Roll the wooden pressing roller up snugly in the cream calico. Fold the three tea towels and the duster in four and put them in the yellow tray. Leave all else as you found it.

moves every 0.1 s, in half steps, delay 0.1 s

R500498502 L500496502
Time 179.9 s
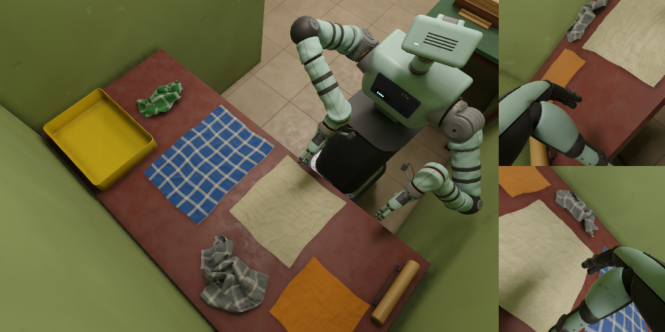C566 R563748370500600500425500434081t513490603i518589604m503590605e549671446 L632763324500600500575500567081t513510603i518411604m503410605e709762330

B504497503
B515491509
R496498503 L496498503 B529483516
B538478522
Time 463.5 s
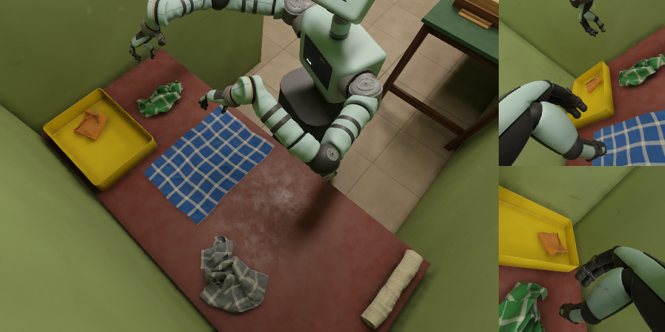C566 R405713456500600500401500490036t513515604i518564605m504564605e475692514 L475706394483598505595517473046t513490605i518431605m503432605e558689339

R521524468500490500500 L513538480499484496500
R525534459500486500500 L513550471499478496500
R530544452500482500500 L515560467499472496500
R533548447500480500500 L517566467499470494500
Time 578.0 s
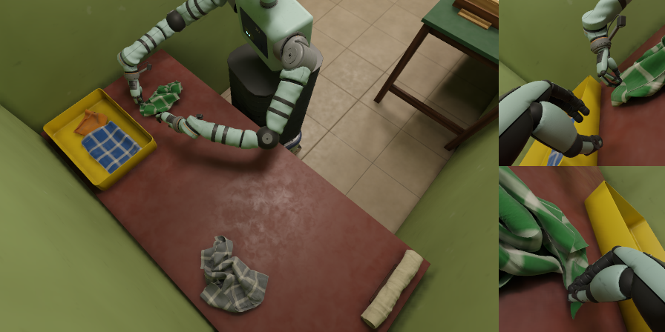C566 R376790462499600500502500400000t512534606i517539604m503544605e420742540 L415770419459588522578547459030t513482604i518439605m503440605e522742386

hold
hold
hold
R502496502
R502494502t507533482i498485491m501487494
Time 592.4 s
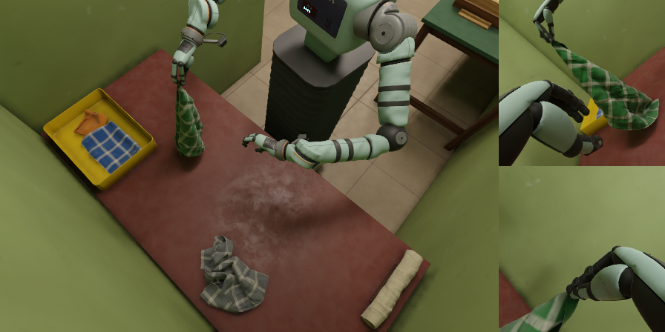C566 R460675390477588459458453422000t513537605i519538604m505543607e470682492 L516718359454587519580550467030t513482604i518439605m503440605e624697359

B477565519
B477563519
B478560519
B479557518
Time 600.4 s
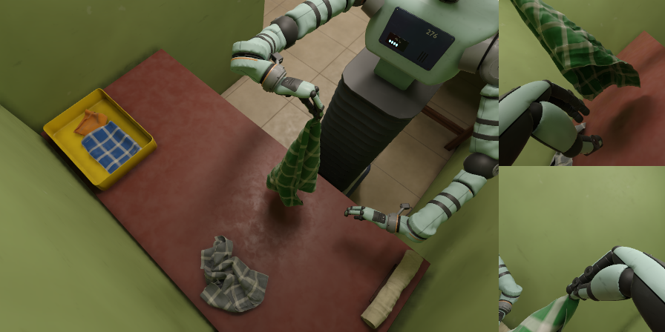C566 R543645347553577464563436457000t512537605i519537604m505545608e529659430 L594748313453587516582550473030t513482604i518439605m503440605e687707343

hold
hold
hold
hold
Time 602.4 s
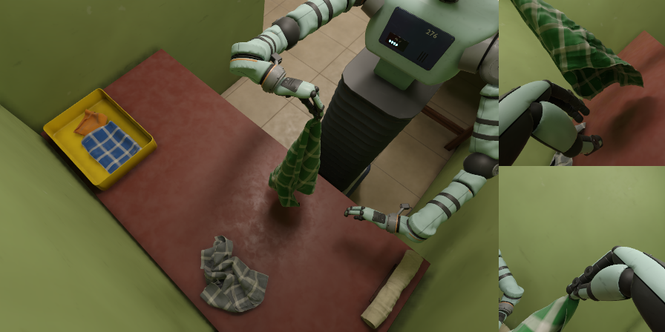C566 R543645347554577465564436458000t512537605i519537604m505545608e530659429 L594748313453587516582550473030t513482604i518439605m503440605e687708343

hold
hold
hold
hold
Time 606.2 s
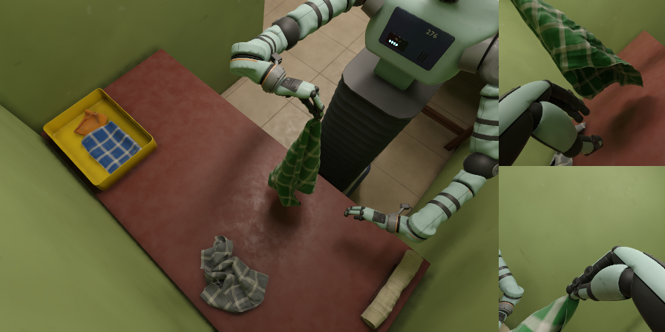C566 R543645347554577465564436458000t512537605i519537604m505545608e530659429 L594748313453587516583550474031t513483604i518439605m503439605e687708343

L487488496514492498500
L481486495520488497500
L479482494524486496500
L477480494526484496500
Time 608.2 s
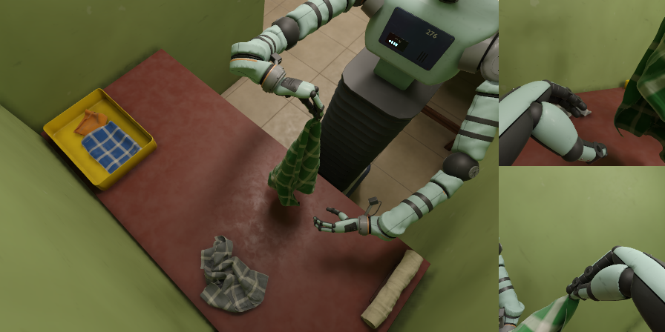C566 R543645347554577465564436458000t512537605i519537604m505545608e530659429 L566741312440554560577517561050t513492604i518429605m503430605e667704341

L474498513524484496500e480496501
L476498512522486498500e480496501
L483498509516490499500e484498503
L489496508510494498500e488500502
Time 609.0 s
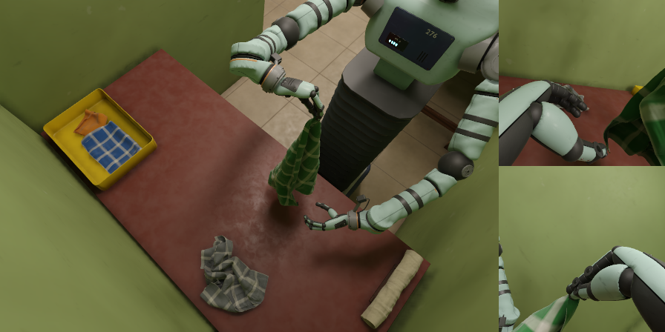C566 R543645347554577465564436458000t512537605i519537604m505545608e530659429 L558741314434542562569500573050t513492604i518429605m503430605e663703341

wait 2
L499498504
L495502505
L489506508
L485510509500498500500
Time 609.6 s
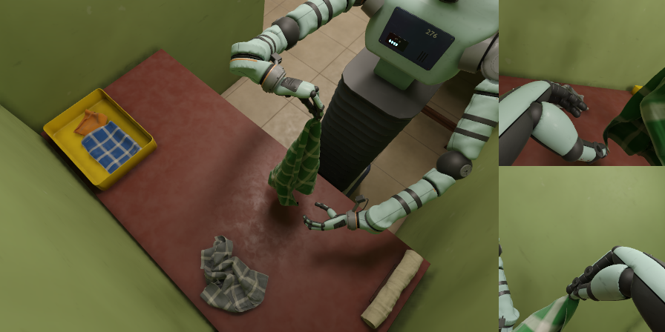C566 R543645347554577465564436458000t512537605i519537604m505545608e530659429 L557742314434542562569500573050t513492604i518429605m503430605e662703341

L484512511
L482514513
L482514515
L483512517
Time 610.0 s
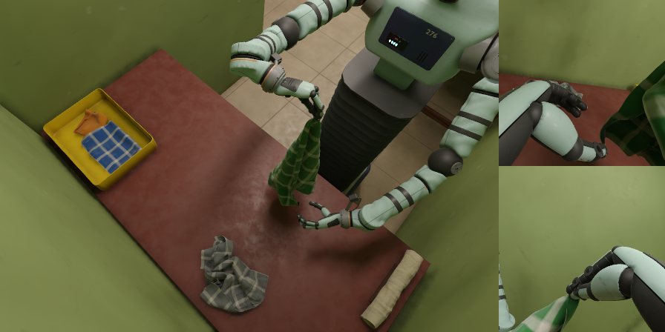C566 R543645347554577465564436458000t512537605i519537604m505545608e530659429 L553746317434542562568500573050t513492604i518429605m503430605e655704345

L483510519
L485508519
L485508519
L483510521
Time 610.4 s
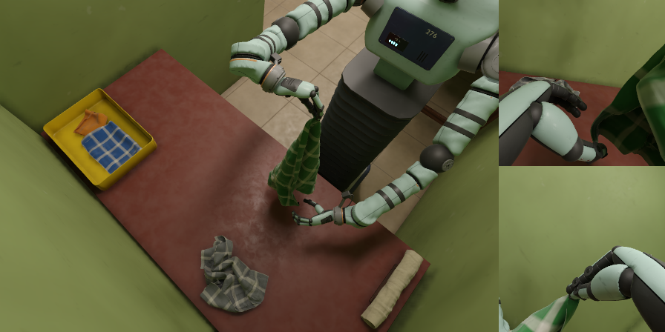C566 R543645347554577465564436458000t512537605i519537604m505545608e530659429 L549749320434542562568500573050t513492604i518429605m503430605e651704347

L485508519
L487504517
L490500514
L495498509
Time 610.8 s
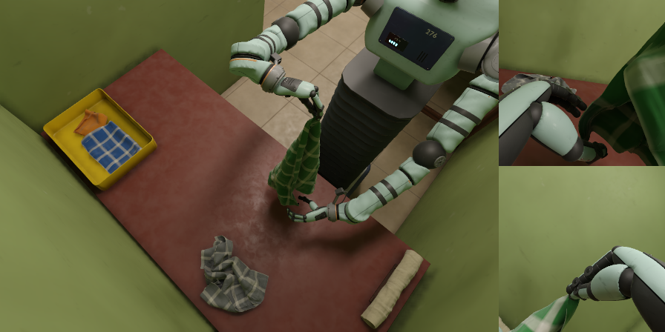C566 R543645347554577465564436458000t512537605i519537604m505545608e530659429 L545751323434542562568500573050t513492604i518429605m503430605e645703350

L501498506
L503496504
hold
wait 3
L505494503
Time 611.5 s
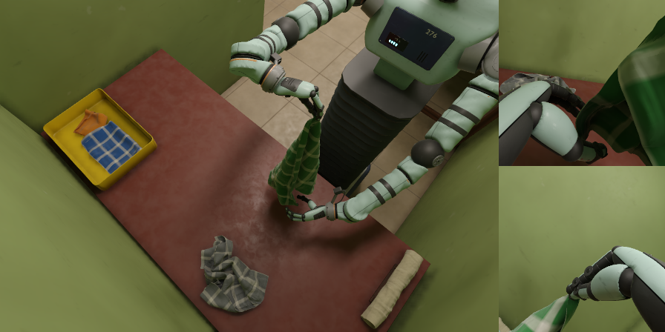C566 R543645347554577465564436458000t512537605i519537604m505545608e530659429 L544752324434542562568500573050t513492604i518429605m503430605e644703351

hold
hold
L505494503
hold
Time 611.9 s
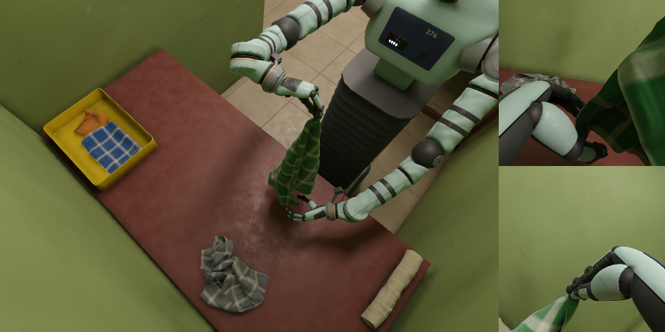C566 R543645347554577465564436458000t512537605i519537604m505545608e530659429 L545751324434542562568500573050t513492604i518429605m503430605e645703351

hold
Lt500493500i500505500m500505500
hold
Li500505500m500505500
Lt500496500i500505500m500505500
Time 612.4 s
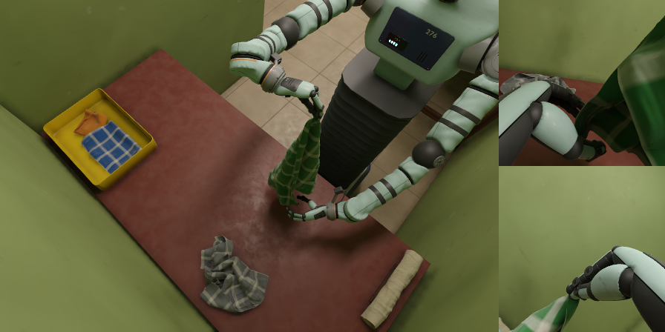C566 R543645347554577465564436458000t512537605i519537604m505545608e530659429 L545751324434542562568500573042t513488604i518433605m503433606e645703351

Lt500496500i500505500m500506500
Li500505500m500506500
Lt500496500i500505500m500506500
Lt500496500i500505500m500506500
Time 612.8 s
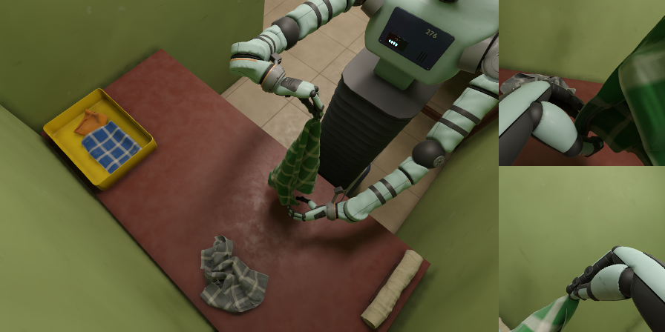C566 R543645347554577465564436458000t512537605i519537604m505545608e530659429 L545751324434542562568500573032t513483604i518439605m503439606e645703351

Lt500496500i500505500m500506500
Lt500496500i500505500m500506500
Lt500496500i500505500m500506500
Lt500496500i500505500m500506500
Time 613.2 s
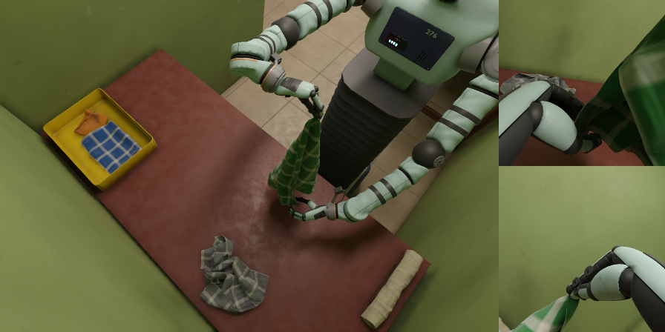C566 R543645347554577465564436458000t512537605i519537604m505545608e530659429 L545751324434542562568500573021t513479604i518444605m503447606e645703351

Lt500496500i500505500m500506500
Lt500495500i500505500m500506500
Lt500495500i500505500m500506500
Lt500495500i500505500m500506499
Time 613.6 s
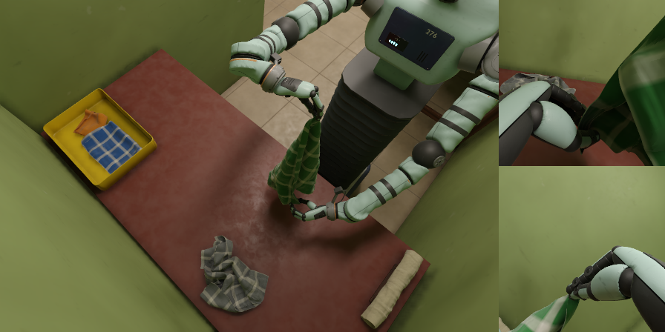C566 R543645347554577465564436458000t512537605i519537604m505545608e530659429 L545751324434542562568500573008t513473605i518451606m503455606e645703351

Lt500495500i500506500m500506499
Lt500495500i500506500m500505500
Lt500495500i500507499m500503500
Lt500494500i500506498
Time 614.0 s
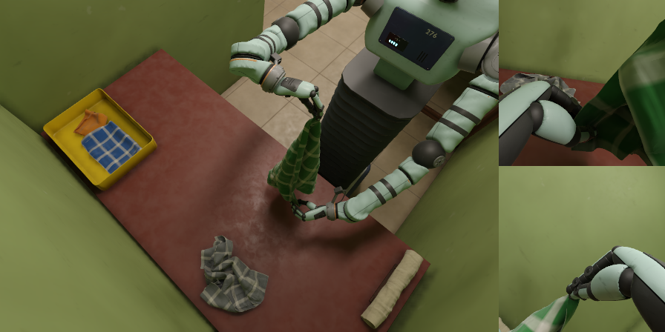C566 R543645347554577465564436458000t512537605i519537604m505545608e530659429 L545751324434542562568500573000t513469605i518456606m503460606e645703351

Lt500492499
Lt500491497i499506498m500504498
Lt501484494i498511496m501506497
Lt502478490i497515493m501508495
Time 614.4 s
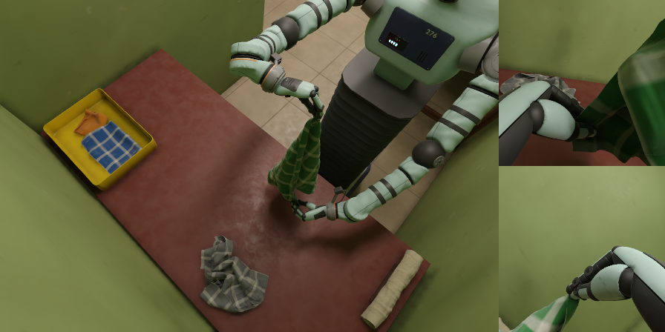C566 R543645347554577465564436458000t512537605i519537604m505545608e530659429 L545751324434542562568500573000t513468606i519458606m503461606e645703351

Lt502478491m501507496
hold
hold
hold
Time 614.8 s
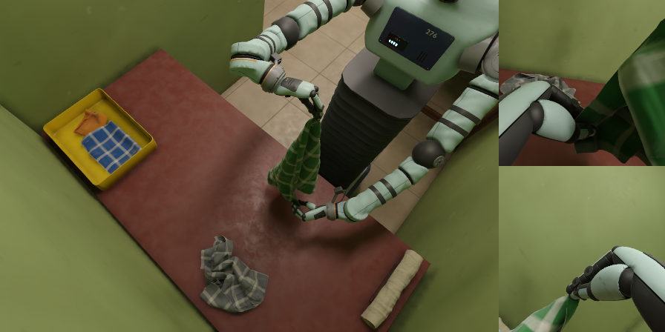C566 R543645347554577465564436458000t512537605i519537604m505545608e530659429 L545751324434542562568500573000t513467605i519459605m503462606e645703351

hold
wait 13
R497500509 L510492496498500498500
R491502518500502500500 L519490491495500495500
R482504527500504500500 L530484485491498493500
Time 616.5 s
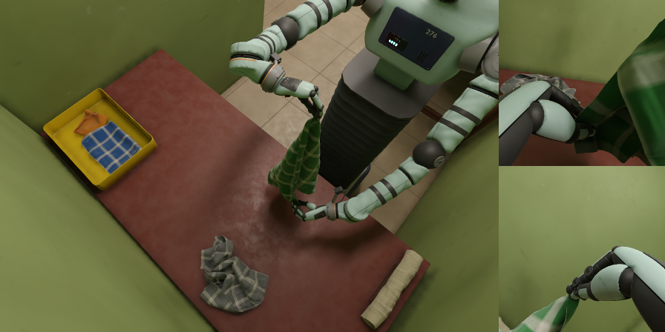C566 R542645348554577465564436458000t512537605i519537604m505545608e529660430 L546751323434544561568500573000t513467605i519459605m503462605e648704349

R476510535500506502500 L539478479489498494500
R470514540500508502500 L546472476486500492500
R469518542502508502500 L548468475486500490500e562470447
R469522542502508502500 L548466475486498490500
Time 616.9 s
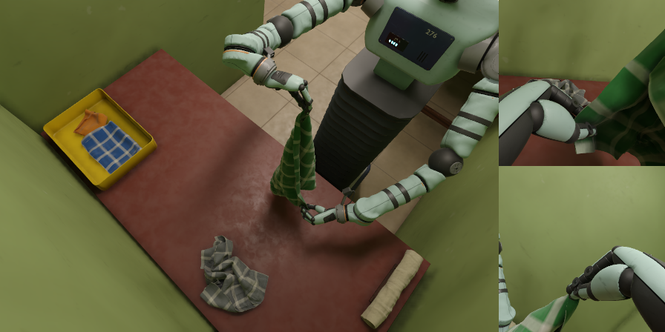C566 R535648356551577462562437454000t512537605i519537604m505545608e525664438 L554747318437553556568503574000t513467605i519459605m503462605e663701339

R468526540500508502500 L548462475486498490500
R468530540500508502500 L547458478484500489500
R470532538502508502500 L546456482484500489500
R472532535502508500500 L544454484486500490500
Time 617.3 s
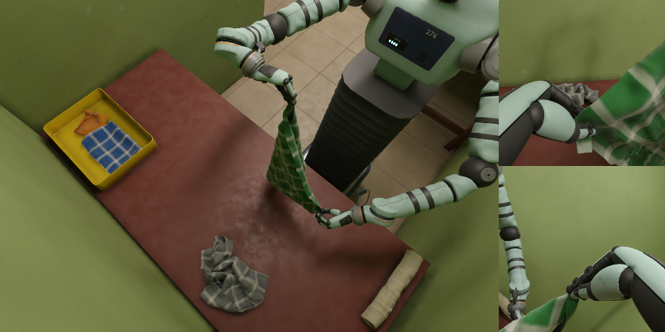C566 R529654363548578460560438450000t512537605i519537604m505544608e523669446 L564741313440563549567506574000t513467605i519459605m503462605e672691330

R474534535502508500500 L542452485486500490500e526420465
R475538533502508502500 L541450489486500488500e538454483
R477540530502508502500 L539448491486498488500e546478494
R479542528502508502500 L537444491486498490500
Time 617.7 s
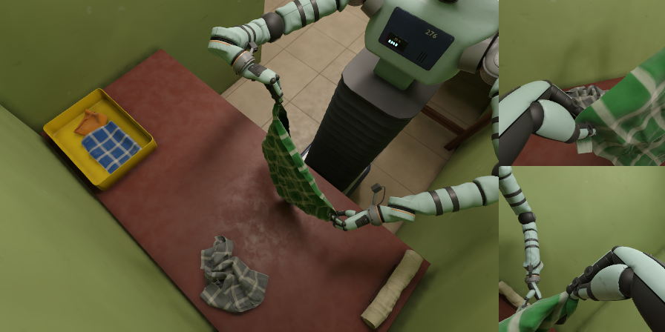C566 R522663370545579458557439445000t512537605i519537604m505544608e522675454 L573731308446573541567509574000t513467605i519459605m503462605e680675322

R482544523500508502500 L535446494486498490500
R481544522500510502500 L533444494484498489500
R481548522502510502500 L532442496484500489500
R485550519503508504500 L528440499486500490500
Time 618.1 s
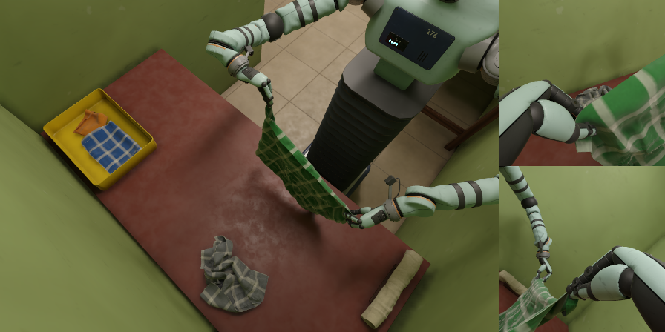C566 R517673375541580455553440441000t512537605i519537604m505544608e523681461 L581720306451582531566512574000t513467605i519459605m503462605e689669322

R489550516503508504500 L527440501486500490500
R490550514500510502500 L525438504486498488500
R492550512500510502500 L523440504486498490500
R495546509502508502500 L519444507486500490500
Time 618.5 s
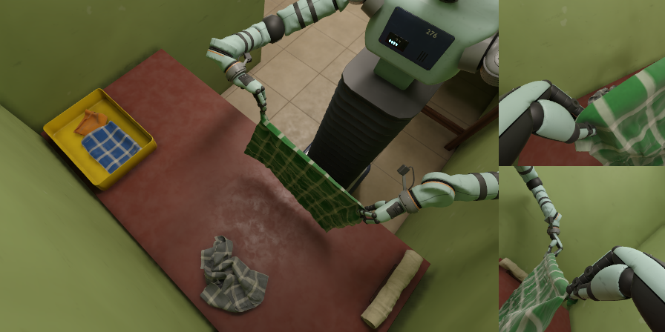C566 R514685378536581454550441436000t512537605i519537604m505544608e525688466 L587707305458588521567515573000t513467605i519459605m503462605e695660321

R497540507502506502500 L516450507488500492500
R499530506500504502500 L511460506493500493500
R499520504500504502500 L507472505495500495500
L505486503
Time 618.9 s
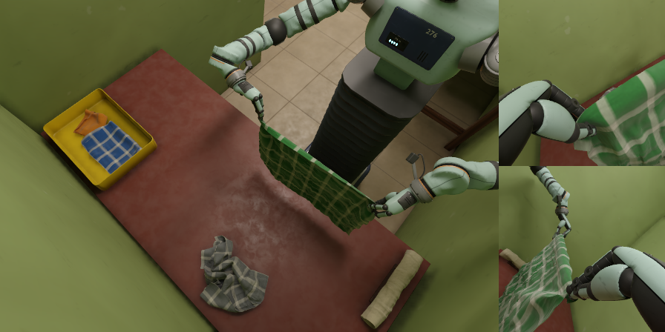C566 R512695380533582453547443433000t512537605i519538604m505545608e528693469 L591696306464593512567517572000t513467605i519459605m503462605e697652321

R500500502 L502494502
R502498502500500500500
hold
hold
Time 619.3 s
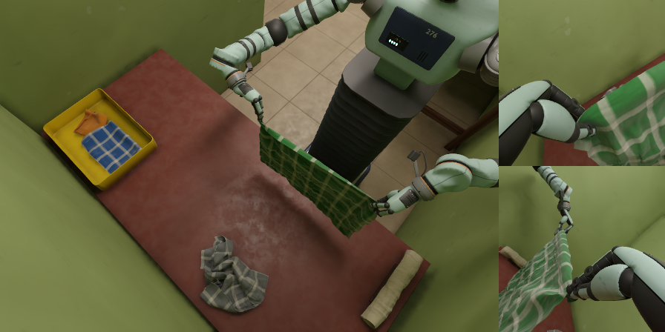C566 R512696380533582453547443433000t512537605i519538604m505545608e528693469 L591696306465593512567517572000t513466605i519459605m503462605e697652321

hold
hold
hold
hold
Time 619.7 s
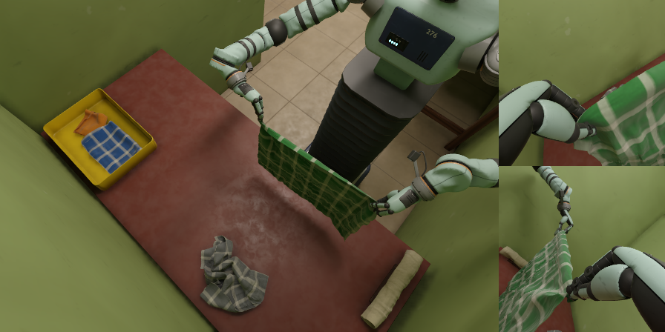C566 R512696380533582453547443433000t512537605i519538604m505545608e528693469 L591696306464593512568517572000t513466605i519459605m503462605e697652321

hold
hold
hold
hold
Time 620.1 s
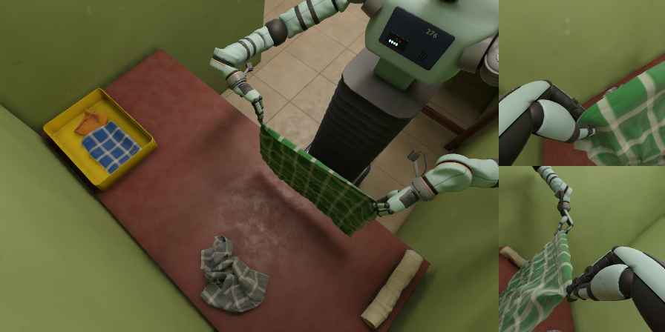C566 R512696379533582453547443433000t512537605i519538604m505545608e528693469 L591696306464593512567517572000t513466605i519459605m503462605e697652321

hold
hold
hold
hold
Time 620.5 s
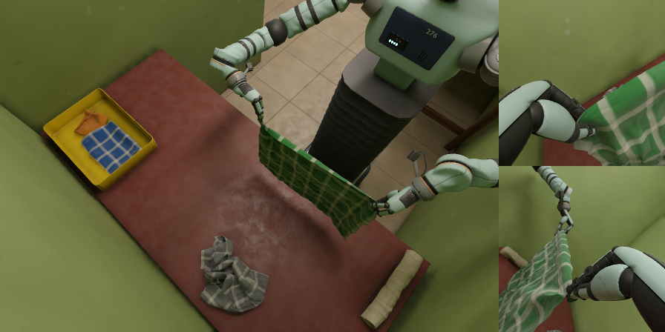C566 R512696380533582453547443433000t512537605i519538604m505545608e528693469 L591696306464593512568517572000t513466605i519459605m503462605e697652321

hold
hold
hold
hold
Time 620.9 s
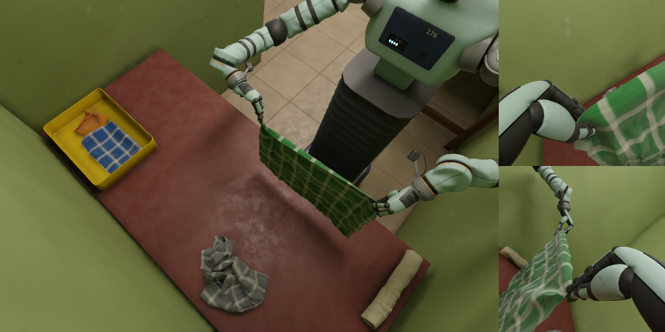C566 R512696379533582453547443433000t512537605i519538604m505545608e528693469 L591696306464593512568517572000t513466605i519459605m503462605e697652321

hold
hold
hold
hold
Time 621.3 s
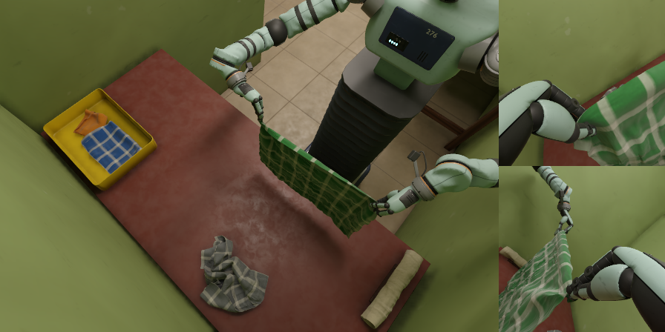C566 R512696380533582453547443433000t512537605i519538604m505545608e528693469 L591696306464593512568517572000t513466605i519459605m503462605e697652321

hold
hold
hold
hold
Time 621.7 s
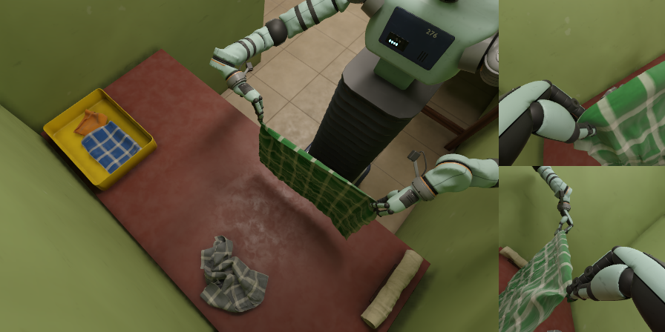C566 R512696380533582453547443433000t512537605i519538604m505545608e528693469 L591696306464593512568517572000t513466605i519459605m503462605e697652321

hold
hold
hold
hold
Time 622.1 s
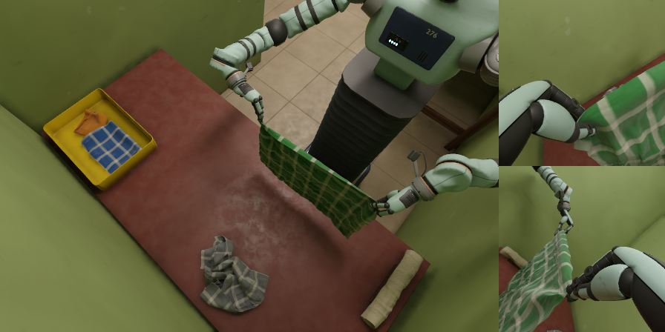C566 R512696379533582453547443433000t512537605i519538604m505545608e528693469 L591696306464593512568517572000t513466605i519459605m503462605e697652321

hold
hold
L502496502
R500496502
hold
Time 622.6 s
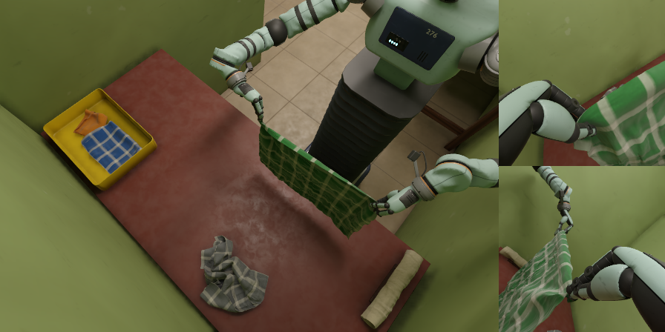C566 R512696379533582453547443433000t512537605i519538604m505545608e528693469 L591696306464593512568517572000t513466605i519459605m503462605e697652321

Re498506498 L502494502e498502498
R501494504e496510499 Le500504498
Re494512499 Le500508498
Re492512499 Le500508498
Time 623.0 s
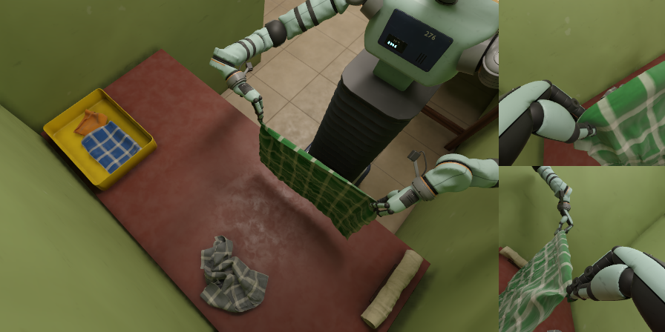C566 R512696380533582453547443433000t512537605i519538604m505545608e528695469 L591695306465593512567517572000t513466605i519459605m503462605e697653321

Re492514499 Le500512498
Re489516498 Le500514498
R502494502e489518498 Le500514498
Re487520498 Le500518498
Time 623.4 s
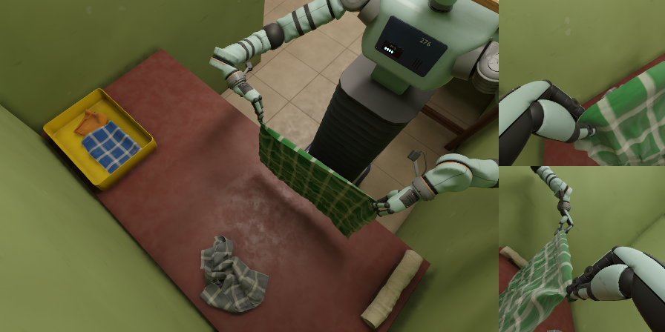C566 R512696380533582453547443433000t512537605i519538604m505545608e526698469 L591695306465593512568517572000t513466605i519459605m503462605e697655320

Re486520498 Le500520498
Re485522497 Le500522498
Re485522497 Le500522498
Re485522497 L502492502e498522498
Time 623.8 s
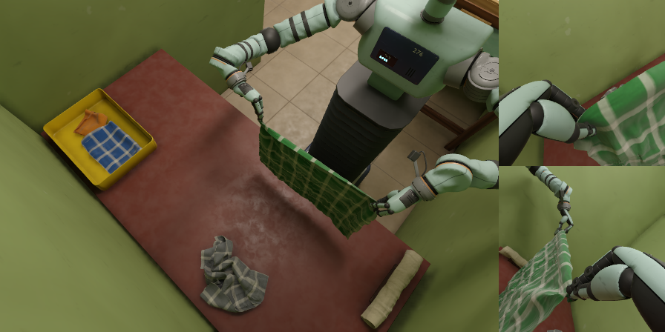C566 R512696380532582453547443433000t512537605i519538604m505545608e523703468 L591695306464593512567517572000t513466605i519459605m503462605e697659320

Re485522495 Le498524498
R503494504e485522495 Le497524496
Re485520495 Le497524496
Re485520495 Le495524497
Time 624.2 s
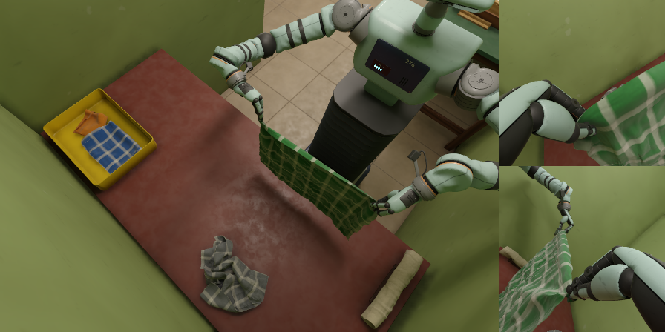C566 R512696380532582453547443433000t512537605i519538604m505545608e519708468 L591695306465593512568517572000t513466605i519459605m503462605e697664320

Re485520495 Le495526497
Re485520495 Le495526495
Re484520493 Le495526495
Re484520493 L502498502e493528495
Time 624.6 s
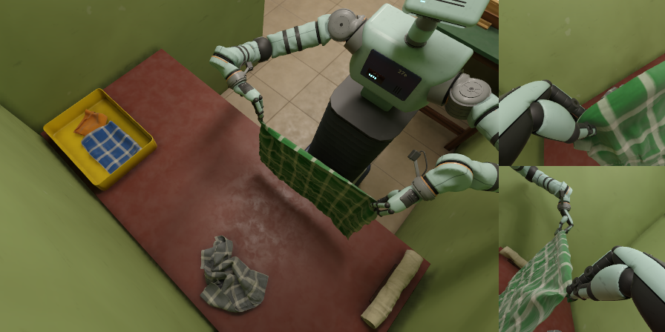C566 R512696380532582453547443433000t512537605i519538604m505545608e515713467 L591695306465593511567517572000t513466605i519459605m503462605e696671319

Re484520493 Le493530495
R500498502e484520493 Le493530493
Re484520491 Le491530493
Re486520490 Le491528493
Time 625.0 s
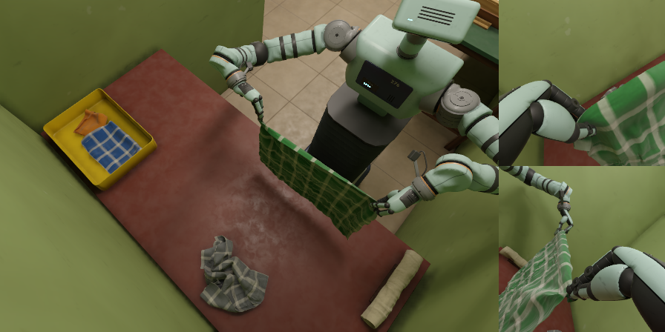C566 R512696380532582453547443433000t512537605i519538604m505545608e512716466 L591695306464593511567517572000t513466605i519459605m503462605e696676318

Re488516492 Le491524493
R503498504e491512493 Le493520495
Re493512493 Le493516495
L502500502
